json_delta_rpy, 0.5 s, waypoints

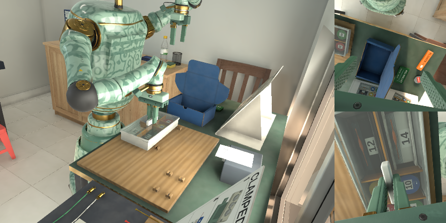R 388 -175 70, 4 -3 -100, -100 7 -4, 11. L 330 138 337, 0 0 -100, 0 100 0, 110. Camera 765 -920 519, -35 83 -44, 90 43 10

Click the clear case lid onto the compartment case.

{"right": {"position": {"x": 0.7, "y": -0.8, "z": -7.1}, "rotation": {"roll": 1.7, "pitch": 2.3, "yaw": 0.1}, "grip": 0.00}, "left": {"position": {"x": -0.1, "y": 0.1, "z": 0.0}}}
